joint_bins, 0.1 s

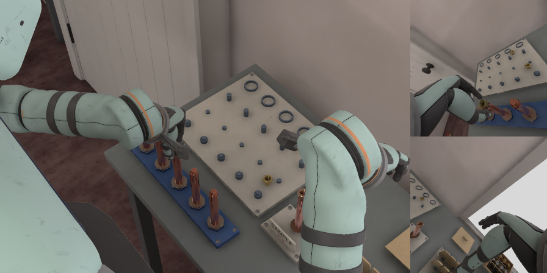R joints 31 13 -18 121 62 -142 86, 449 -131 269, 0 0 -100, 100 0 0, 81, tips 13 -10 103, 18 89 104, 3 90 105. L joints 13 35 -43 127 45 -132 131, 347 200 121, 0 -1 -100, -84 -55 0, 16, tips 13 -19 105, 12 -60 106, 5 -36 62. Torso joints 377. Base. Camera 2 -404 998, 35 52 -78, 79 -61 -4

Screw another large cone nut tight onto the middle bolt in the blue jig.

128 128 128 128 128 128 128 255 128 128 128 128 128 128 128 128 128 128 128 128 128 128 128 128 50 128 128 128 128 128 128 128 128 128 128 128 128 128
